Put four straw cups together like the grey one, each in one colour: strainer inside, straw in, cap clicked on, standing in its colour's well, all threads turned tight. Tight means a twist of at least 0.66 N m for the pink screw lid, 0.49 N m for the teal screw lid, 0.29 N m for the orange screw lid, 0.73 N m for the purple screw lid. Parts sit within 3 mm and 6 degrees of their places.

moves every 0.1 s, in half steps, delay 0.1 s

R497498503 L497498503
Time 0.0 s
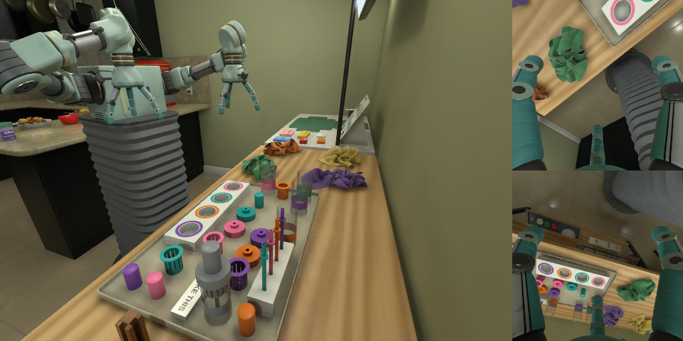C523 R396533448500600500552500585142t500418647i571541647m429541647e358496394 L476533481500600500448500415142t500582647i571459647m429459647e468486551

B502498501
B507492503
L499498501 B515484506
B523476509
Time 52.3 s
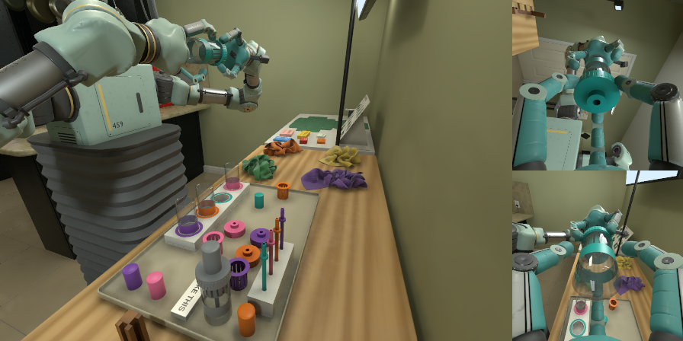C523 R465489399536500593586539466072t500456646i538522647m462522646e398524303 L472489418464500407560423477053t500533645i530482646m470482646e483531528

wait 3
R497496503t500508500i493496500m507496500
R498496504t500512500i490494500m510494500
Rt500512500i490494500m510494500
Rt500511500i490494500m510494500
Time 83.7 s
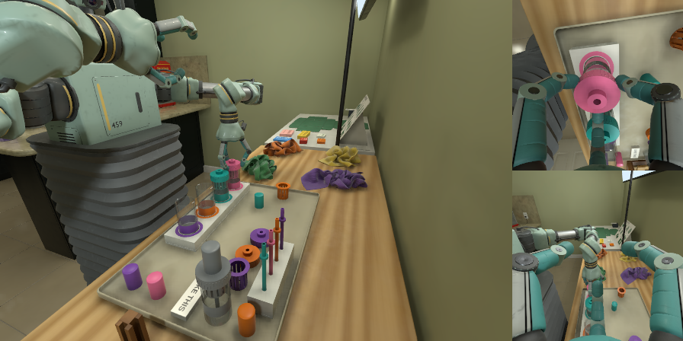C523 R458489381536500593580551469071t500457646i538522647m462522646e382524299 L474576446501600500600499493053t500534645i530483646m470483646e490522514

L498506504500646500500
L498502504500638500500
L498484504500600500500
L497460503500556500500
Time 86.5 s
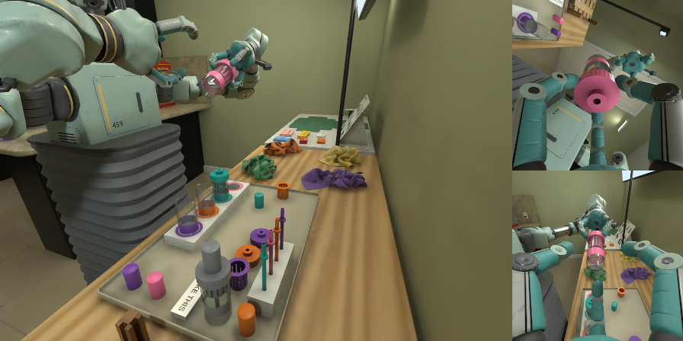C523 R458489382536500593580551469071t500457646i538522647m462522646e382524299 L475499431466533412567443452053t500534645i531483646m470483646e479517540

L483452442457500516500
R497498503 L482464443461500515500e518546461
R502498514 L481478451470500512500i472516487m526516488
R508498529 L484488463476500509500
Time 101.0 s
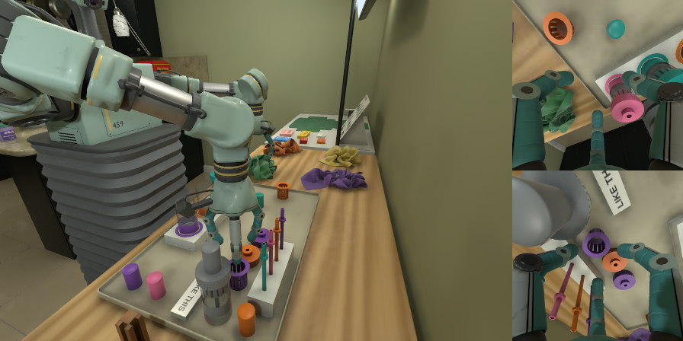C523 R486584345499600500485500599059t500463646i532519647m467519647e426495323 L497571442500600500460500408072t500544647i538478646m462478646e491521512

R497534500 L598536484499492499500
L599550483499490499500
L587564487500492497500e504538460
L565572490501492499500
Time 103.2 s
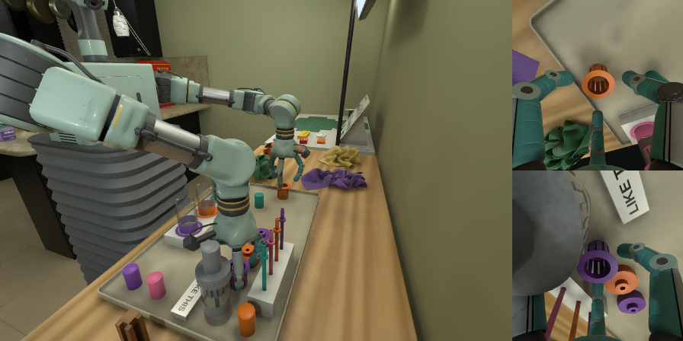C523 R486597345500600500485500599059t500463646i532519647m468519647e428503323 L519589438500600500467500406072t500544647i538478646m462478646e491530504

Rt500505500m504498500 L497530500t500499500i499501500m501501500
Rt500505500i495497500m504498500 L497538500t500494499i493504499m506504499
R497498500t500505500i495497500m504497500 L497534500t500500501i501499501m500500501
Rt500505500i495497500m504497500 L497526500t500496500i496502500m505503500
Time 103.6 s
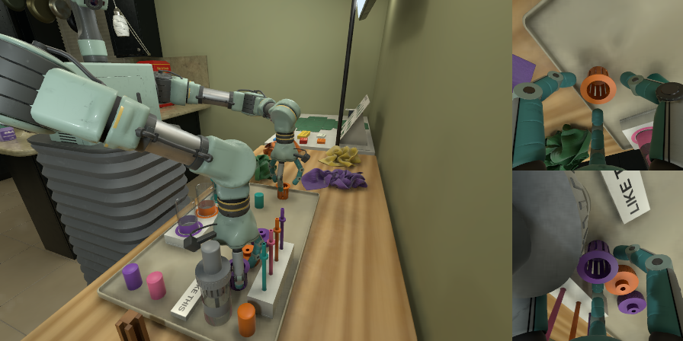C523 R486597345500600500485500599047t500469646i527516647m472517646e428503323 L519593438500600500467500406064t500541646i534480646m465480646e491533504

Rt500505500i495497500m504497500 L497514500t500501501i502498501m498499501
Rt500505500i495497500m504498500
Rt500502500i495497500m504498500
Rt500502499i497498498m503499499 L499498501t500501500
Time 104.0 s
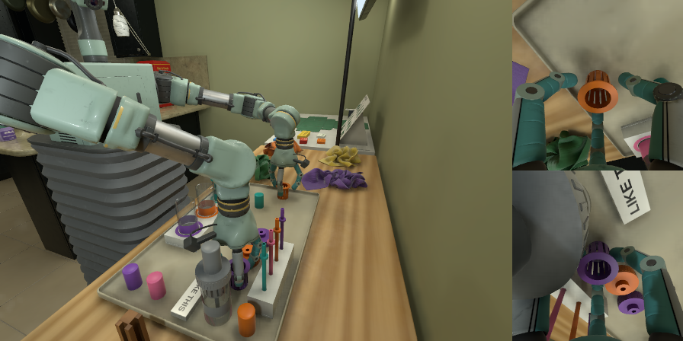C523 R486597345500600500485500599037t500474647i522513647m476514647e428503323 L519597438500600500467500406062t500540647i534480646m466481647e491535504

Rt500506498i492495496m508496497 Li501500500
R499494501t500510496i487492493m513493494
R499478501t500511496i485491493m514492494
R499456501
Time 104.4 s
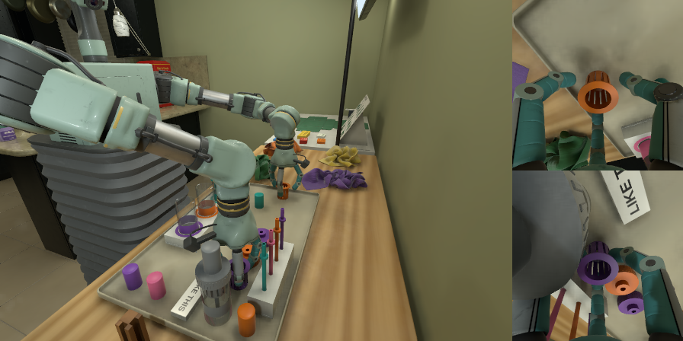C523 R486597345500600500485500599034t500476646i521512646m477513646e428503323 L519597438500600500467500406065t500541647i535480647m465480647e490535504

R496426501500498500500
R494406503500494500500t500507498i491494496m509495497
R487396512500480500500
R474402525500464500500
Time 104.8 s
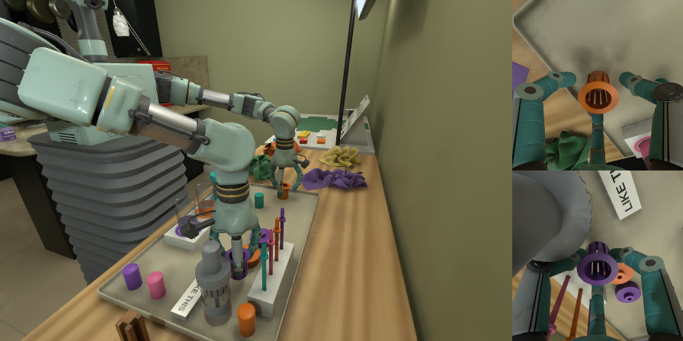C523 R486588345500600500484500599034t500476646i521512646m477513646e426497322 L519597438500600500467500406065t500541647i535480647m465480647e490535504

R453414547501448501500t500507497m509495496
R436424563501438501500
R424436577500432500500e476442504
R418446586500430500500
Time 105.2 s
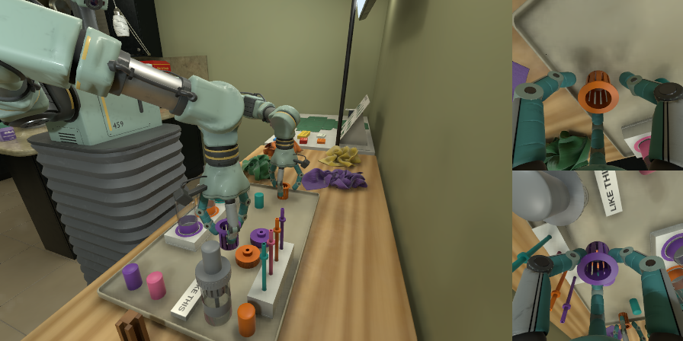C523 R480573351500600500460500592034t500475646i521512646m477513646e421487322 L519597438500600500467500406065t500541647i535480647m465480647e490535504

R414456590500430500500
R411462592501430501500
R411468592501430501500t500508497i489493495m511494496
R413472591501432501500t500509497i488492495m512494495
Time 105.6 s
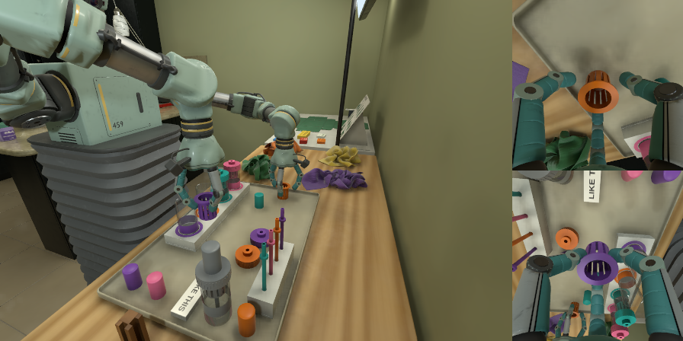C523 R465565367500600500424500566034t500475646i521512646m477513646e417477323 L519597438500600500467500406065t500541647i535480647m465480647e490535504

R419484583500438500500t500508497i490493495m511495496
R429494573500446500500t500507497i491494496m509495496
R448510552500458500500
R467520534501470501500t500507498
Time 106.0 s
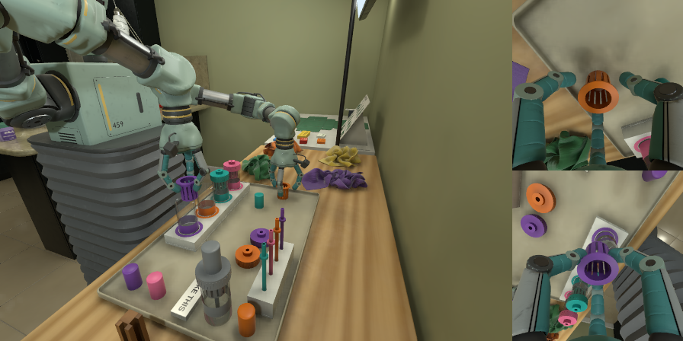C523 R452562380501600500407501536034t500475646i521512646m477513646e419473327 L519597438500600500467500406065t500541647i535480647m465480647e490535504

R483518517501482501500
hold
hold
hold
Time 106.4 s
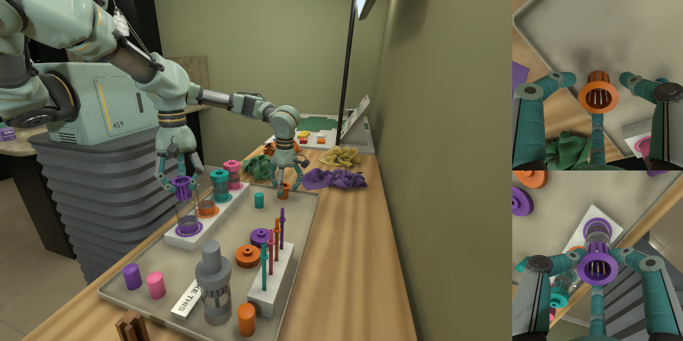C523 R450565384500600500403500525034t500475646i521512646m477513646e421475328 L519597438500600500467500406065t500541647i535480647m465480647e491535504

hold
hold
R499506499e506502503
R499514499
R499520499
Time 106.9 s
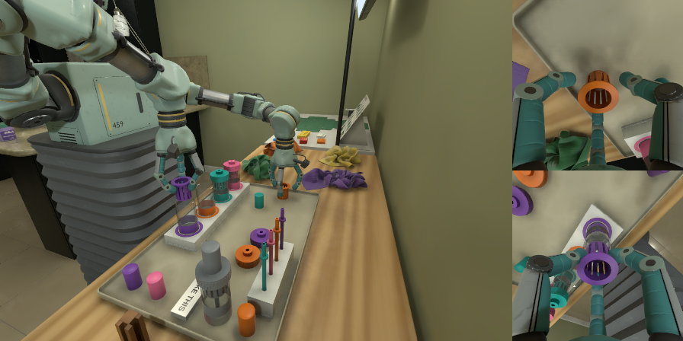C523 R450566383500600500403500525034t500475646i521512646m477513646e421475328 L519597438500600500467500406065t500541647i535480647m465480647e490535504

R499524501
R497528500
R497534500
R497530500
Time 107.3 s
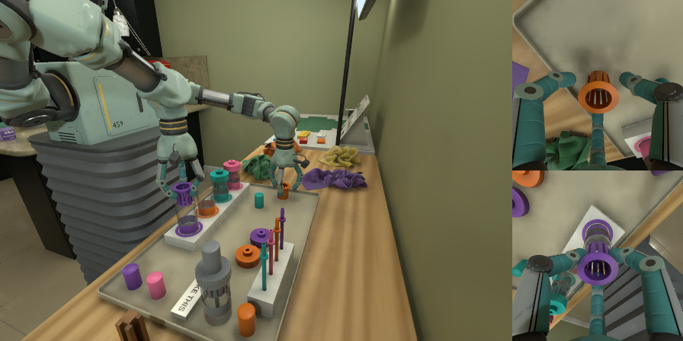C523 R450570383500600500403500525034t500475646i521512646m477513646e423477328 L519597438500600500467500406065t500541647i535480647m465480647e490535504

R497524500
hold
R497504500
hold
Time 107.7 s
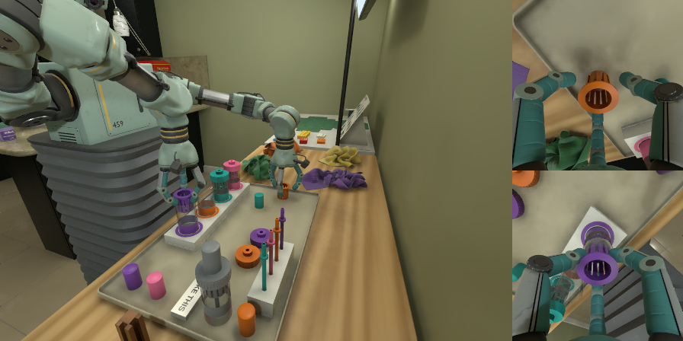C523 R450574383500600500403500525034t500475646i521512646m477513646e425480328 L519597438500600500467500406065t500541647i535480647m465480647e490535504

hold
R499502501t500504499i496497499m505498499
Rt500501500i499500500m500500501
R499504501t500499500i501501500m499501500
R497506500t500497500i502501500m498501500
R497508500t500496500i504502500m496502500
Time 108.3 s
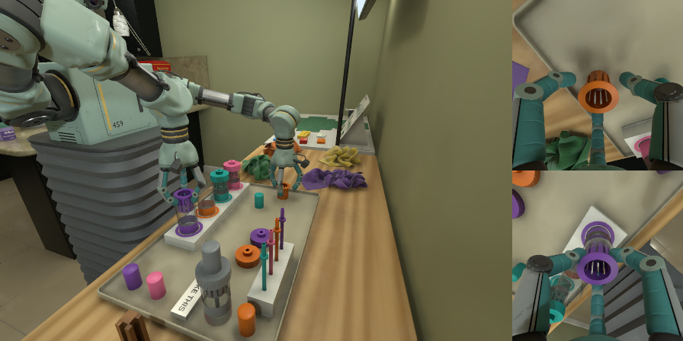C523 R450574383500600500403500525036t500474647i522513646m477513646e425480328 L519597438500600500467500406065t500541647i535480647m465480647e490535504

R497510500t500492499i509505500m492505500
Rt500489500i515509501m486509501
Ri517510501m484510501
Ri516509502m493504501
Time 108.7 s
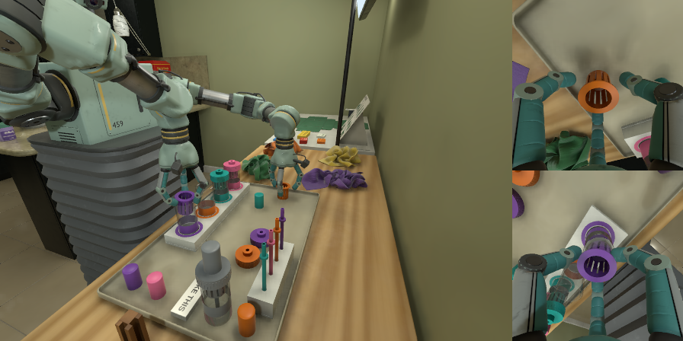C523 R450575384500600500403500525055t500464646i529516644m468519646e425480328 L519597439500600500467500406065t500541647i535480647m465480647e490535504

Rt500498500i512507502m500499500
Rm503498500
R497500500i497499501
Ri493496500
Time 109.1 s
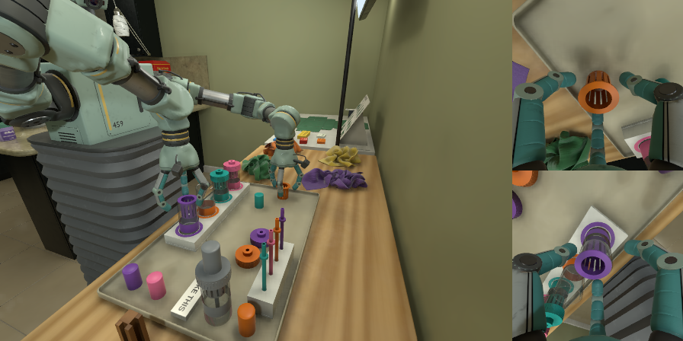C523 R450576383500600500403500525070t500461647i542524646m464520646e426481328 L519597438500600500467500406065t500541647i535480647m465480647e490535504

Ri493496500
hold
R497498500
R502488496 Lt500494500i496502500m505503500
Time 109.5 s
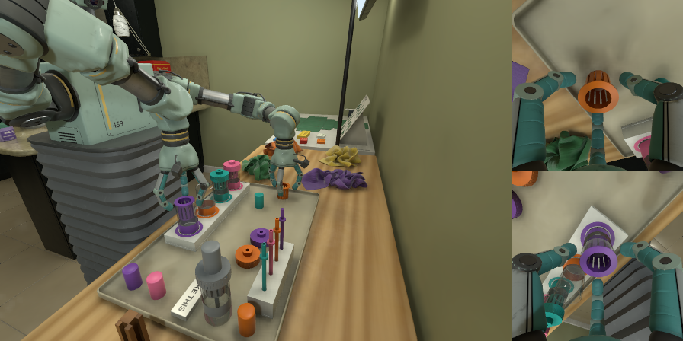C523 R450576383500600500403500525064t500461647i535520647m465520646e425481328 L519597438500600500467500406065t500541647i535480647m465480647e490535504

R510472490500502500500 L497500500
R530456474 Lt500494500i496503500
R558450453500504500500 Lt500494500i496503500m505503500
R580454436500506500500 Lt500494500i496503500m505503500
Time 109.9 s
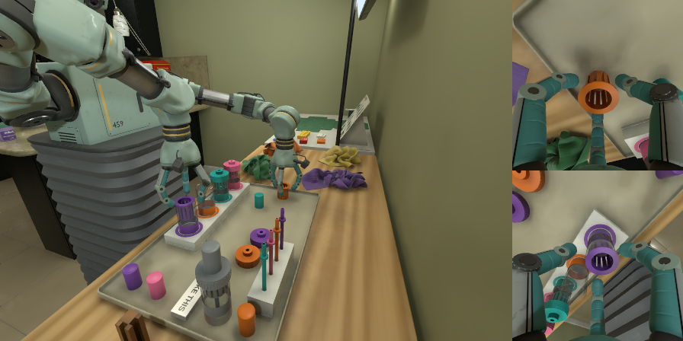C523 R454571380500600500404500526064t500461647i535520647m465520646e422478327 L519597438500600500467500406052t500533647i531483647m471483647e490535504

R595462423500508500500 Lt500494500i496502500m505503500
R603468419 Lt500494500i496502500m505503500
R604470418499506499500 Lt500494500i496502500m505503500
R604472418499506499500e519506515 Lt500494500i496502500m505503500
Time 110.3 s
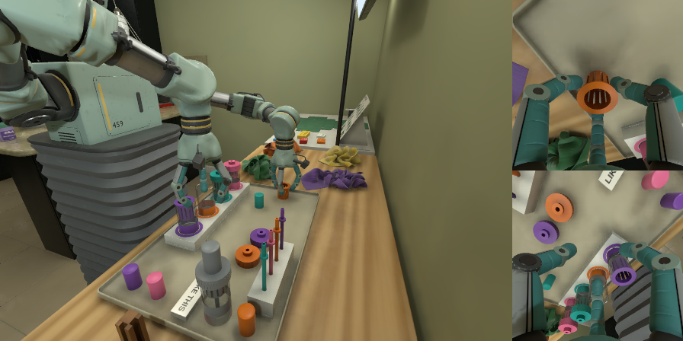C523 R471565367499600500405499530064t500461647i535520647m465520646e421478325 L519597438500600500467500406039t500526647i526485647m476486647e490535504

R604472418499508499500 Lt500494500i496502500m505503500
R604472418 Lt500497499i498501500m503502499
R604474418499506499500 Lt500494497i493504497m509505496
R600482422500506497500 Lt500490495i487508494m514508493
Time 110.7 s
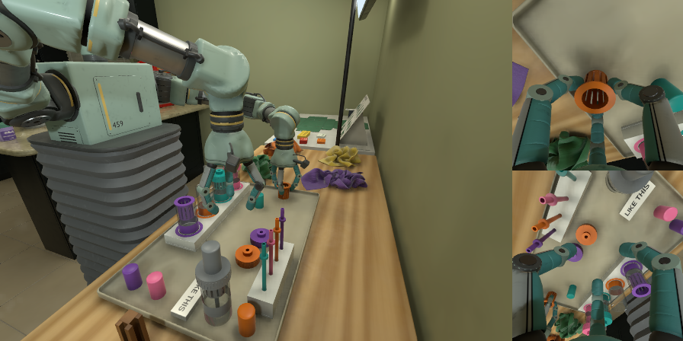C523 R486561355499600500406499533064t500461647i535520647m465520646e424479327 L519597438500600500467500406036t500524647i525485647m478487648e490535504

R592492429500506497500 Lt500489495i485509493m515509492
R572506443499506499500 L493486498500498500500i486508494m514509493
R549518459499504499500 L487466495t500493498i490505497m509507496
R526520478 L469444485500494500500t500493497
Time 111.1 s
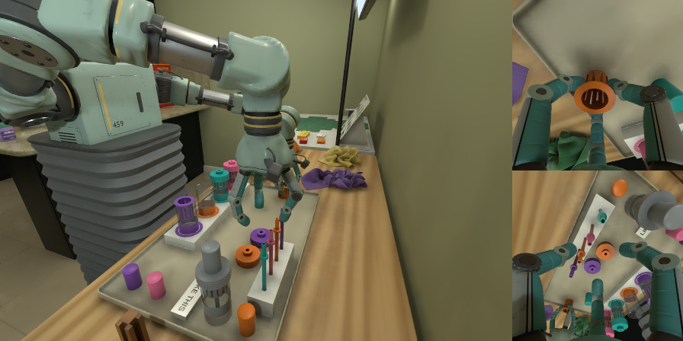C523 R502561343500600500407500537064t500461647i535520647m465520646e433486334 L518596438500600500468500405034t500523646i524487646m479487646e491534504

R509514489 L443426469500492500500e509474480
L415418454500488500500i490505496e511474468
L400418444500486500500e511474459
L393422442501486501500e511474448
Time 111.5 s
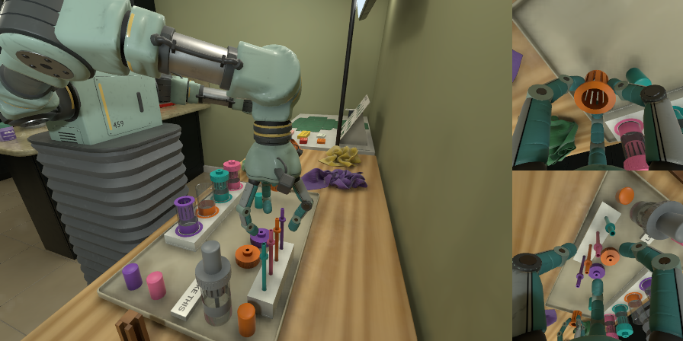C523 R503563342500600500407500537064t500461647i535520647m465520646e434488334 L508584432500600500473500404034t500523646i524487646m479487647e492530501

L390426439501486501500e510476441
L390428439501486501500e509476431
L388428438500486500500t500491497i488505496m511507495e506476422
L387430439500486500500e504474417
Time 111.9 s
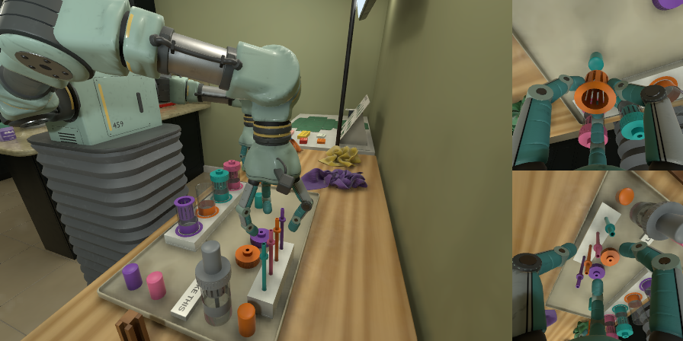C523 R503563341500600500407500537064t500461647i535520647m465520646e434488335 L490572422500600500481500402034t500523646i524486646m479487647e493526491

L387430439500486500500e500468407
L386438438500486500500e497462407
L386448438500488500500e490472399
L393468442500488500500e486482403
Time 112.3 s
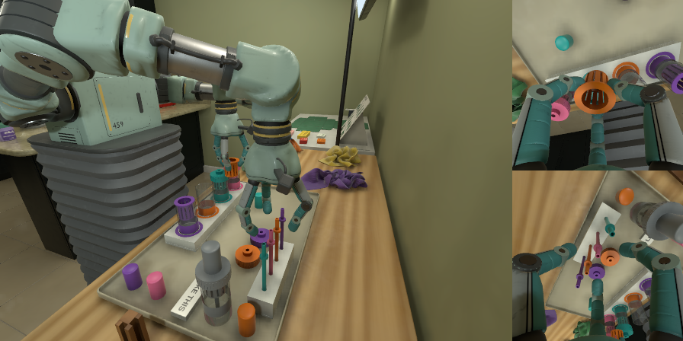C523 R503563341500600500407500537064t500461647i535520647m465520646e434488335 L474563413501600500488500401034t500523646i524486646m479487647e494521480

R497498503 L407492451500490503500e484494419
L430516464500490503500
L458530479
L478530491500496500500
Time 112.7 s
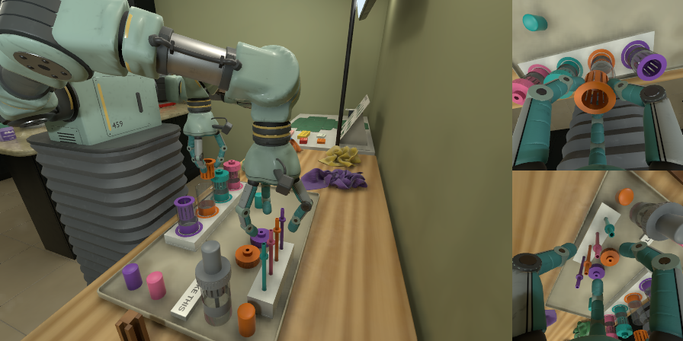C523 R503563341500600500407500537064t500461647i535520647m465520646e434488335 L459562405500600500494500400034t500523646i524486646m479487647e491519465

L492522500
hold
hold
hold
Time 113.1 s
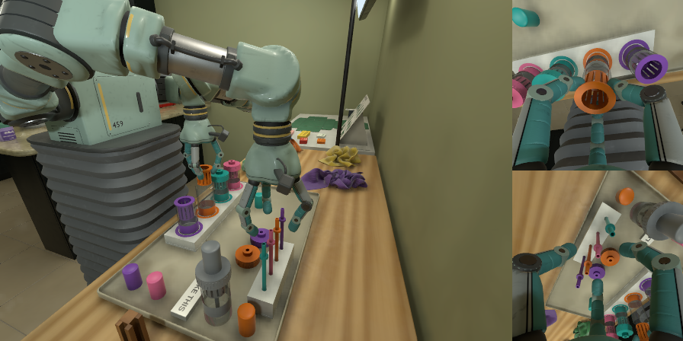C523 R503563341500600500407500537064t500461647i535520647m465520646e434488335 L458565404500600501495501400034t500523646i524486646m479487647e490522463

hold
R497506503t500508500i493496500m507496500 L496504501
R497518503t500512500i490494500m510494500 L496512501
R497530503t500512500i489494500m510494500 L496520501
R497536503t500512500i489494500m510494500 L496524501
R497534503t500505500i491494500m509495500 L499528501
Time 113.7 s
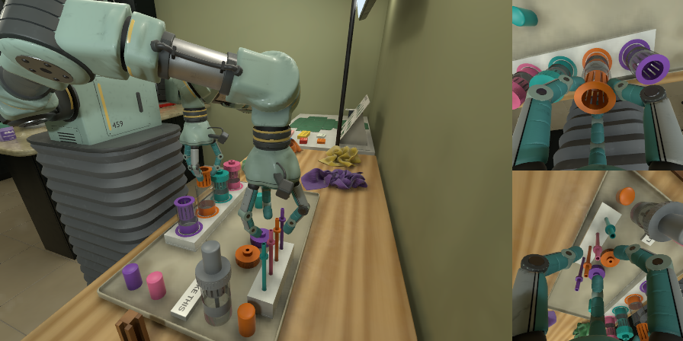C523 R503566341500600500407500537044t500471647i527515647m473515646e434489334 L457567404500600501495501400034t500523646i524486646m479487647e490523463

R497528503t500505500i495497500m504498500 L499532501
Rt500501500i499499500m502499500 L497530503
R497506503t500505499i495497498m504498499 L497522503
Rt500502500i498499500m502499500 L497512503
